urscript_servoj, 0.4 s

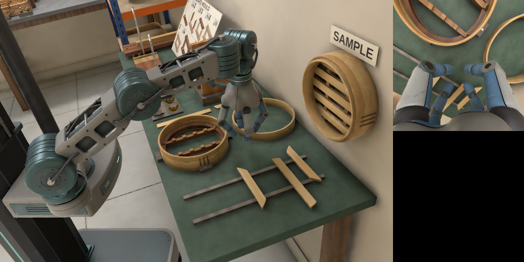R joints 60 -83 56 36 -40 90 48, 584 100 110, -2 0 -100, 97 26 -2, 40, tips 0 -30 157, 30 0 157, 0 30 157, -30 0 158. Torso joints 471. Base. Camera 624 -701 720, -17 79 -59, 98 11 -15
servoj([1.0456, -1.4521, 0.9693, 0.6242, -0.6978, 1.5652, 0.8401])
rq_move(191)
set_thumb([0.000, -0.030, 0.157])
set_index([0.030, 0.000, 0.157])
set_middle([0.000, 0.030, 0.157])
set_ring([-0.030, 0.000, 0.158])
set_torso([0.471])
set_base([0.000, 0.000, 0.0000])

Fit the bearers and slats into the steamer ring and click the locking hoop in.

servoj([0.7567, -1.0188, 1.0427, 0.5200, -0.4187, 1.5782, 0.8755])
set_index([0.030, 0.000, 0.158])
set_ring([-0.029, 0.000, 0.158])
set_base([0.000, 0.000, 0.0002])
